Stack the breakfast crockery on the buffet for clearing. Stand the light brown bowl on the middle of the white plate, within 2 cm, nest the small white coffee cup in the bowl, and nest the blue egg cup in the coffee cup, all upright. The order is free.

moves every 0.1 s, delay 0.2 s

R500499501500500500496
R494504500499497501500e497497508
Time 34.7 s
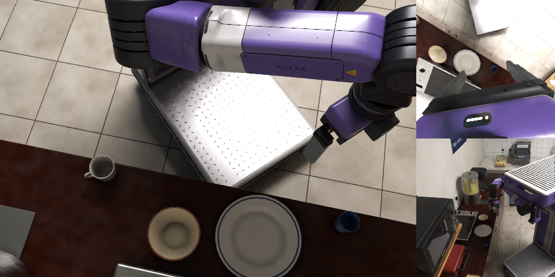C570 R548668313500600500583500555110e472627340

R485511497498493504494e493496515
R475518495498489506500e489503517
R468523494497485507494e486512518
R465526493496484508500e485528511
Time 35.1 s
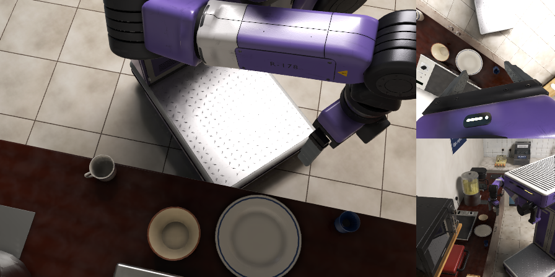C570 R542673312495600498577505563100e470627345

R464527493496484509494e485537508
R465526492496484509500e486526516
R465525492496483509493e486509529
R465526491496483509500e487492540
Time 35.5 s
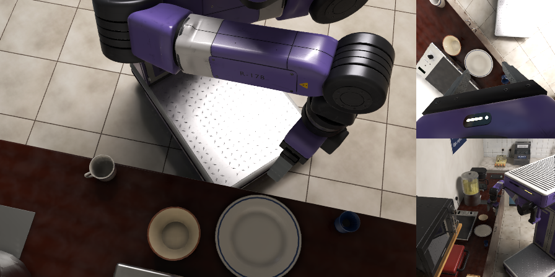C570 R527685308485598490558517579088e463639351

R464526491496484508494e491483544
R464525491496484508500e491492541
R464525491495483509494e491510534
R464525491495483509500e490522533
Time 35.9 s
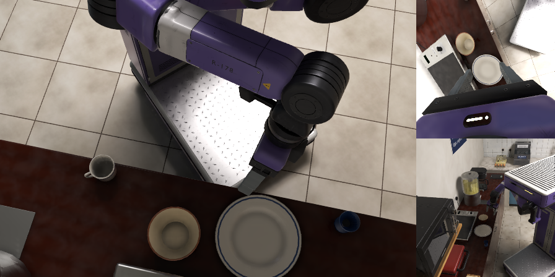C570 R509699304476595479531528591069e458636368

R465525492495484508494e491526535
R465525492496484508500
R465525492496484509494
R466525493495484509500
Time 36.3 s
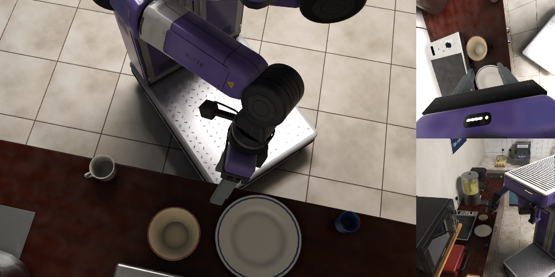C570 R493710300471590467504536593057e454646382

R467525494495483508494
R467525494496483508500
R468525495496484509495
R471524495496485508500
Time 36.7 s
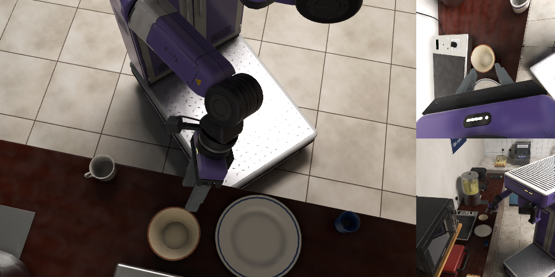C570 R479722297471584454476540589046e454657399

R475521496496487507500e505510528
R483513497497491505500e504506517
R492504499498496502500e502502510
Re501500503
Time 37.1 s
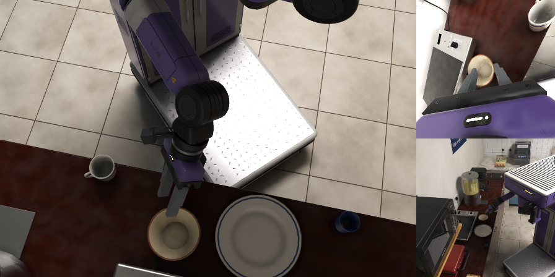C570 R470730295472579446458540581046e456662409

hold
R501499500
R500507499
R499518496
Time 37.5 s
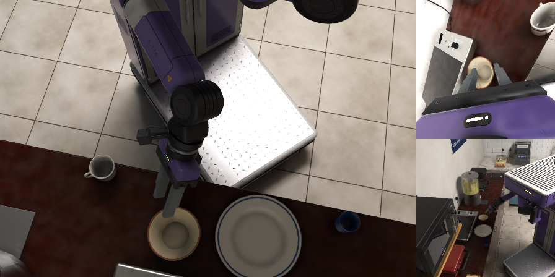C570 R469730295472579446458541581046e456662410

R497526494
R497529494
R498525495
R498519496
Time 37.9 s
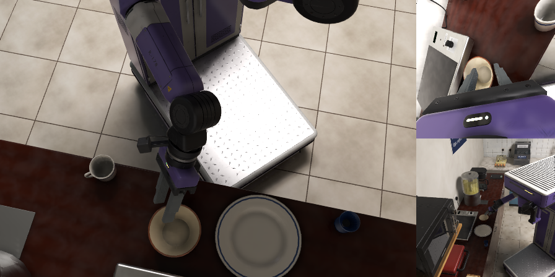C570 R468740293472579446458541581046e456670408

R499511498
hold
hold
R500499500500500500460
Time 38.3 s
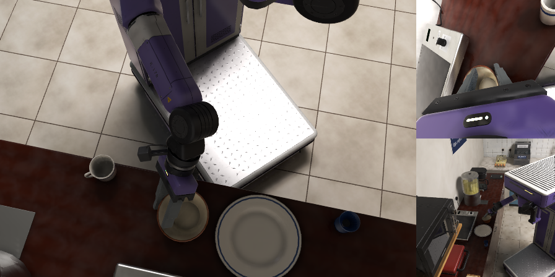C570 R468746292472579445458541581046e457674407

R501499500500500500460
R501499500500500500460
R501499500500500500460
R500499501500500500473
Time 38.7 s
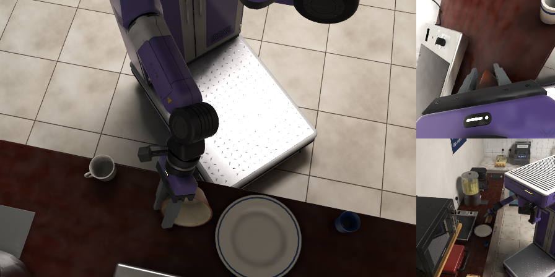C570 R468746292472579446458541581024e457674407

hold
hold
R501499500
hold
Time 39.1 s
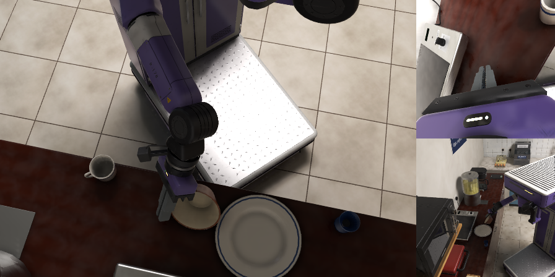C570 R468746292472579446458541581005e457674407

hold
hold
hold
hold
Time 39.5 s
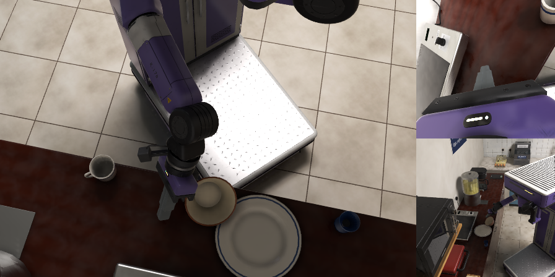C570 R468746292472579446458541581000e457674407

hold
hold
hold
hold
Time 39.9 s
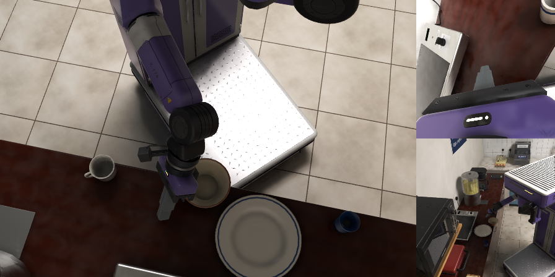C570 R468746292472579446458541581000e457674407

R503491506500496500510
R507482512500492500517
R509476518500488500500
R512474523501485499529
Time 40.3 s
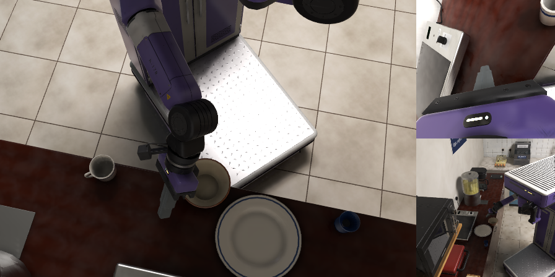C570 R470741295476579443452541577010e457669411

R514475529501484499500
R516480532501484499510
R517486534500484499500
R516491533500485499500e520466531
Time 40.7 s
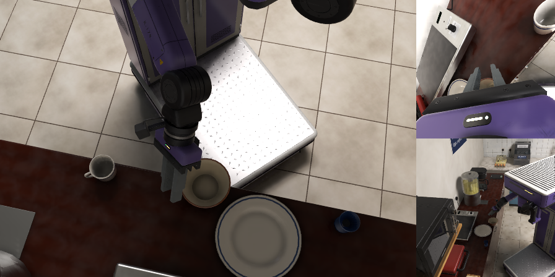C570 R476732308491580441435540565039e461650424

R510495521500490499500e514489522
R503498507e506510512
Re502519507
R502499504501499500507e502511508
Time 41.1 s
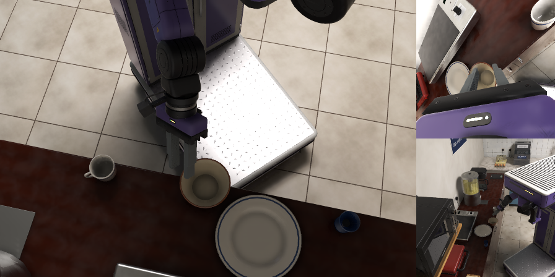C570 R479730315498580440428541557039e467644434

R506497513501495500500e508493511
R508496517500493500500e511481512
R505497510500495500500e506485507
R502498503e501494501
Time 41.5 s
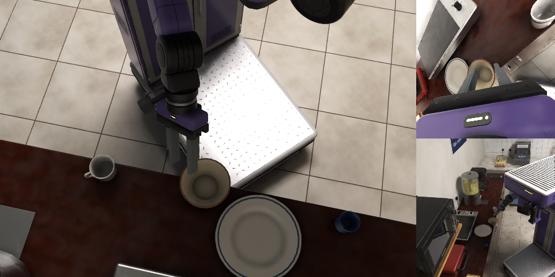C570 R481730320502580440425540553046e470643439

hold
hold
R500499500
hold
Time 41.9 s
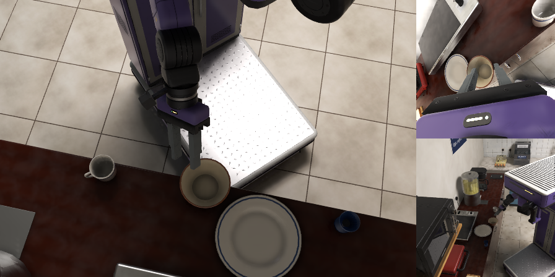C570 R481729320503581441424540551046e470642439

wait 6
R501510498
R501523495
R500529493
R500529494
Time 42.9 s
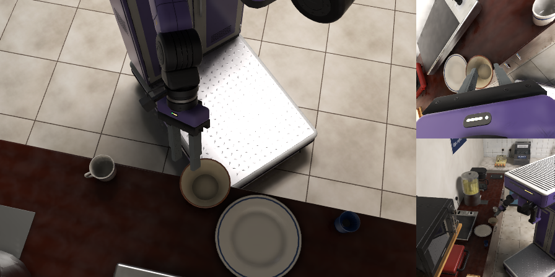C570 R482734319503580441424540551046e469647438

R501523495
R500516497
R500508498
hold
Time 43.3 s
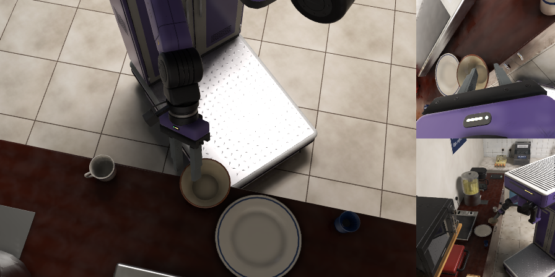C570 R481745317503580441424541551046e466659436

hold
R501499501500500500461
hold
R500499500
hold
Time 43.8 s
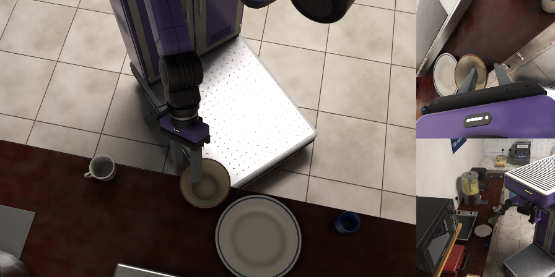C570 R482746317503581441424540551025e466660436

hold
hold
hold
R500499500500500500497
hold
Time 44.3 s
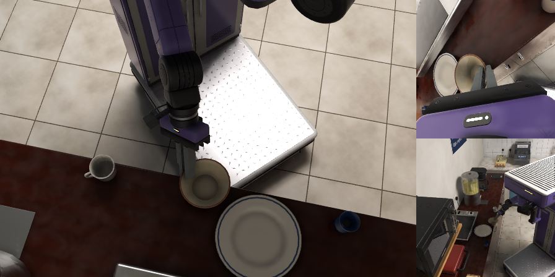C570 R481746317503580441424541551007e466660435

hold
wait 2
R499493492
R499487482e491498484
R506480475500498500500
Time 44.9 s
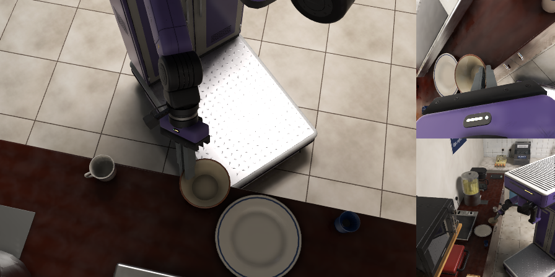C570 R481746316503581441424541551006e466659434

R516475472500496500500
R527476471499494500500
R534482471499493499500
R538490470500493499500e487511458
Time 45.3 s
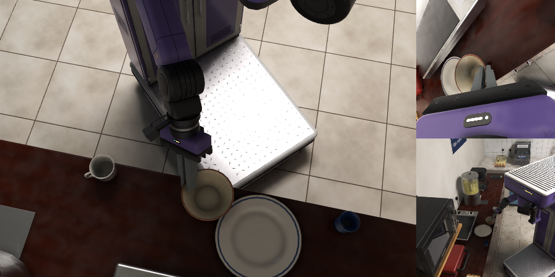C570 R486737305505581441422540548006e460655422

R539497470500493500500e487515455
R537501472499493500500e491515457
R533503475499494499500e494516462
R525506481499496499500
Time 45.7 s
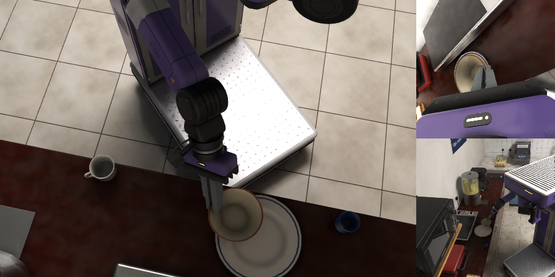C570 R502734292511581442417540540006e455660403

R518509487
R509505494
hold
hold
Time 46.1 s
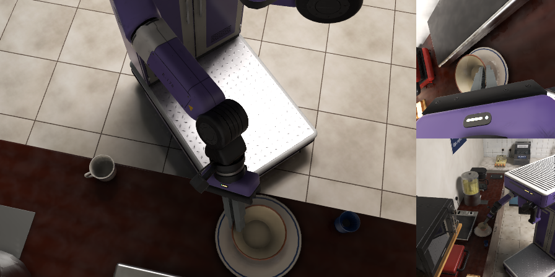C570 R512738284515580442416541536006e454667392

hold
hold
R501507500
R501514500
R501513501
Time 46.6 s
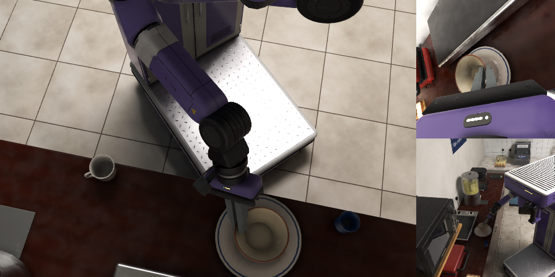C570 R512739284515580442416541536006e454668393

R501508501
R501504501
hold
hold
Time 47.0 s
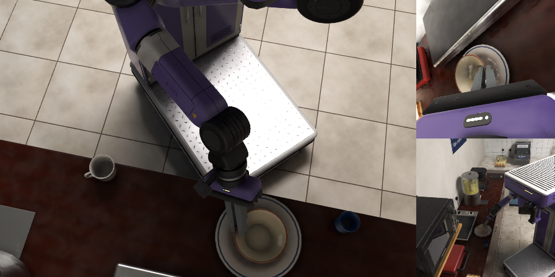C570 R512744284515580442416541536006e455672393

R500500500500500500529
hold
hold
hold
hold
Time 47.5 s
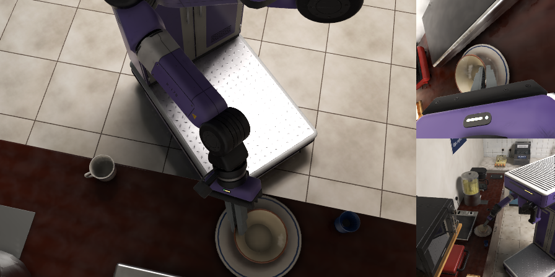C570 R512744284515580442416541536021e455672393

hold
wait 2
R500486503
R498473507
R491464512500500501500
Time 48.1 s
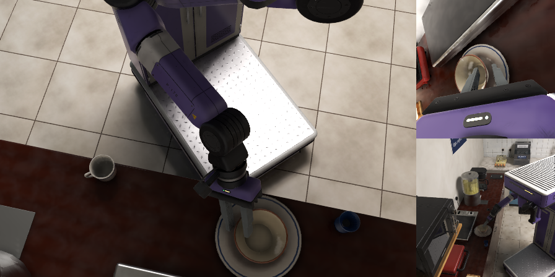C570 R512744284515580442416541536035e454670393

R482462515500501502509
R467473520501503505500e505466530
R454488522501504508517e507473536
R449496523501505508500e510479534
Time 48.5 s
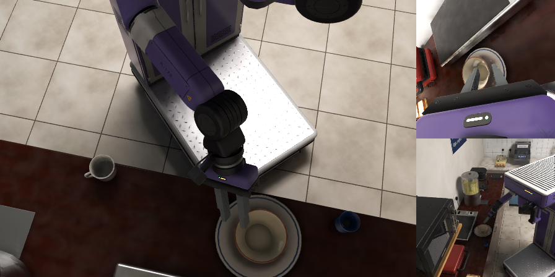C570 R503728291510581442415537538044e455654403

R447498524502506509507e510482533
R446499524502506509500
R446498524501505509508
R447499524501505509500
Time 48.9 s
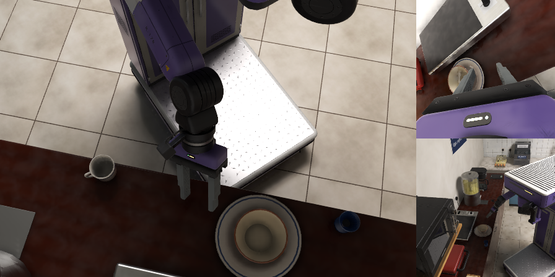C570 R480727301495583444415525545059e459646417

R447498524502506509507
R447498523502506509500
R447498524501505509507
R449498523501505509500
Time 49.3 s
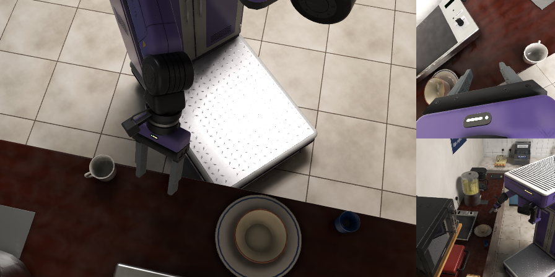C570 R457727311480582447416513552074e464641427

R453498521501505509505
R460498518501505507500
R469498515501504506500
R483498508
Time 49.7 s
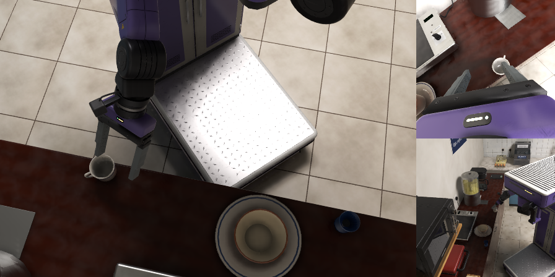C570 R438727319468580449418504558086e467639433

hold
R501499500
hold
hold
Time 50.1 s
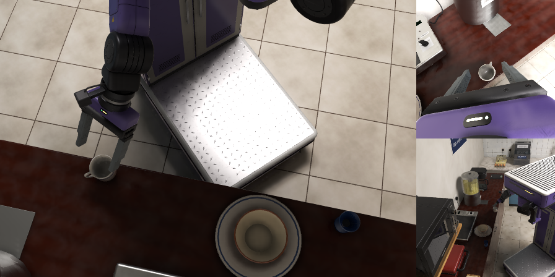C570 R432726322463579451420500560086e468639434

hold
R499511498
R497523495
R497529494
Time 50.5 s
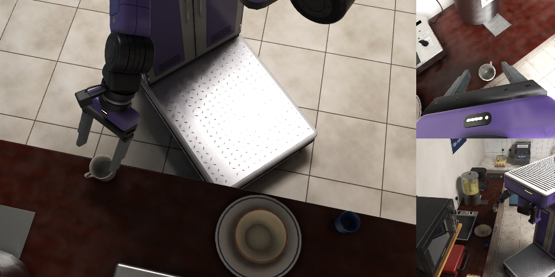C570 R432728322463579451420500560086e467641433

R497528495
R498523496
R498516497e497518497
R499507499e499511499
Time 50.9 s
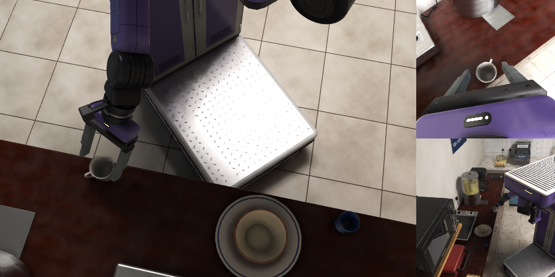C570 R430741319463579451420500560086e464652431

hold
R500499501
R500499500500500500460
R500499500500500500460
R501499500500500500460
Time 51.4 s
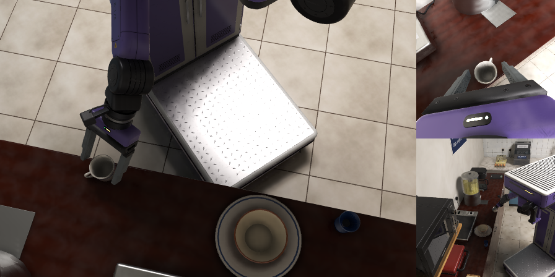C570 R430743319463579451420500560086e464655431

R501499501500500500460
R501499501500500500490
R500499500500500500490
R500499500500500500490
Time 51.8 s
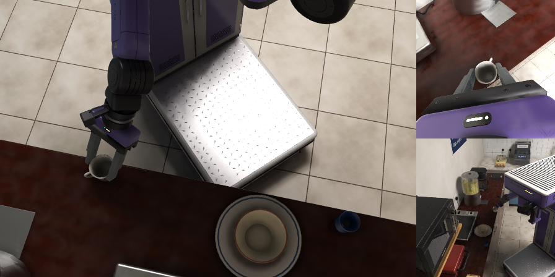C570 R430742319463579451420500560057e464655431

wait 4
R501487500500497500500
R503474499500494500500
R508463497500491500500e506458501
R516458493500488500500e508468505
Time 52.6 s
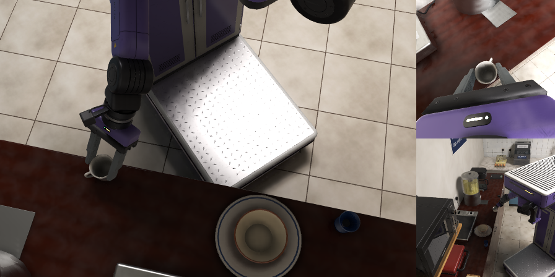C570 R430739319465579450418500557057e464648431

R529462488500487500500e507482508
R540471484500487500500e503493503
R547483481500486500500
R550493479500486500500
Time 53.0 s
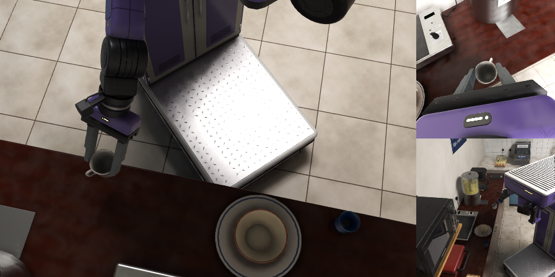C570 R439723315474579445409500542057e467639432

R551498479499486500500
R552499479499486499500
R552498479500486499500
R551499479500487500500
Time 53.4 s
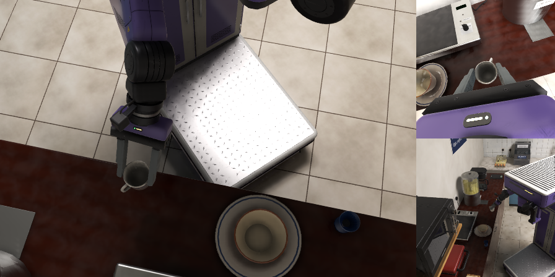C570 R461721306485579440403499523057e464639427

R551499480500487500500e490498470
R552499480500486500500
R552499480500486500500
R551499480500487499500
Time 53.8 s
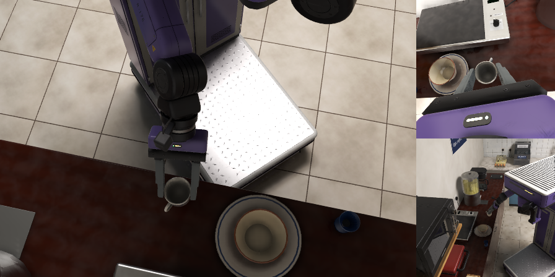C570 R483721297498579439400500503057e459638414

R552498481500487499500
R551499481499486500500
R548500482499487500500
R544502484500489500500
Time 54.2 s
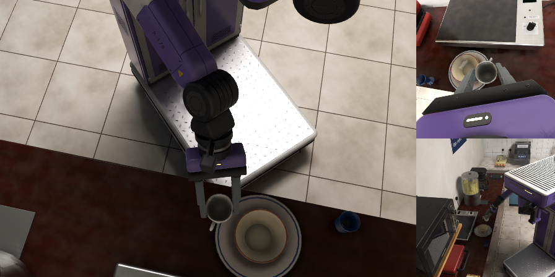C570 R509721287512579440402500480057e456640396

R534506488500493500500
R523509491
R512505496
R504500499
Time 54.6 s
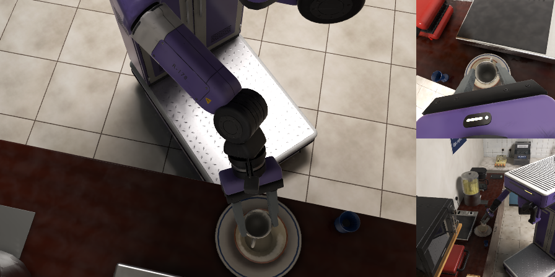C570 R524724282519579441405500469057e455646381

hold
hold
R500508501
R500518501
R501522501
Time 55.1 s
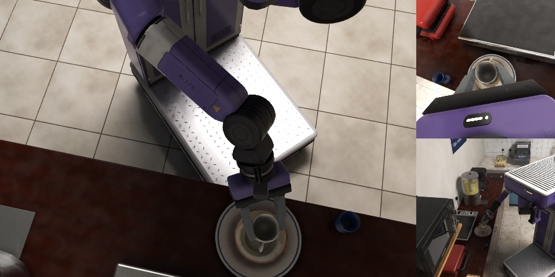C570 R524724281519579441405500469057e454648380

R501522501e499526499
R500519501e500522499
R500516501
R500511501
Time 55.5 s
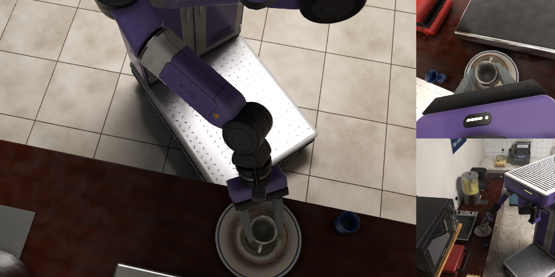C570 R525735282519579441405500469057e454658380

R500507500
R500503500
hold
hold
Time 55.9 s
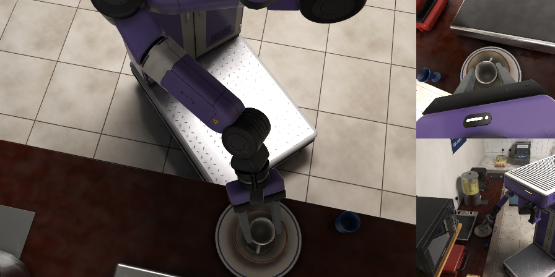C570 R524739281519579441405500469057e454662380

R501500501500500500510
R501500501500500500508
hold
hold
hold
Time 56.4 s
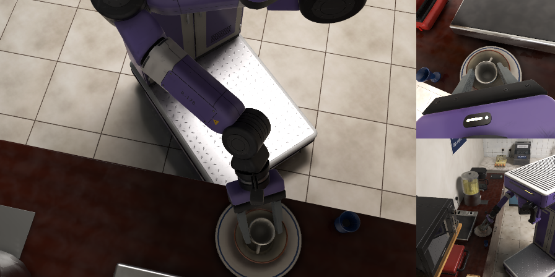C570 R525739282519579441405500469065e454662380

hold
R500487501
R502475501
R512470502500497500500e501472494
R524472504501492500503e502475489
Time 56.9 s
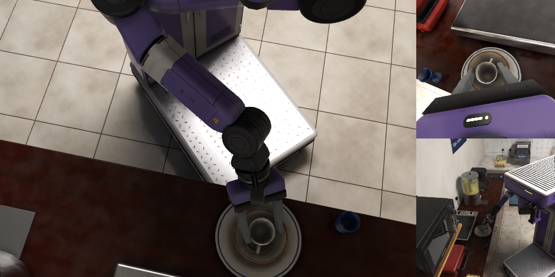C570 R525734282519579441405500469065e454657380

R533481506501487501500e504479481
R539492507500484500500
R542497507500482500500
R542498508501482500500
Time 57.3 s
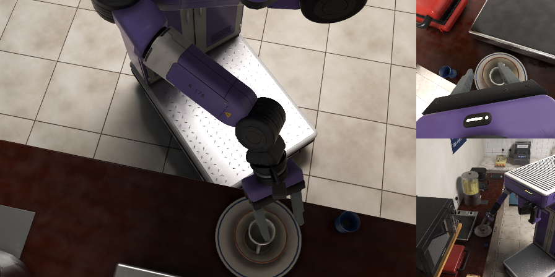C570 R538726284528579446412499453068e455648372

R542498508501482500500
R542498508501482500503
R541498508500482500500
R540498508500482500500e515492467
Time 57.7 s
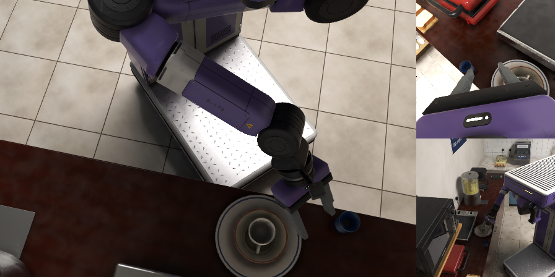C570 R558726287542580458430500429071e459643358

R536497508501484500500e513492471
R530497507501487500500e514492474
R517498504500493500500e509494485
R506499502e503498495
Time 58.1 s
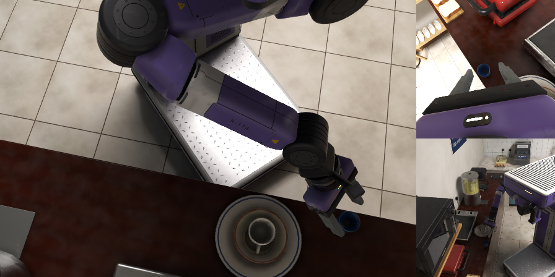C570 R573725290550581469447500415071e466639345

hold
hold
R502511499
R504523497
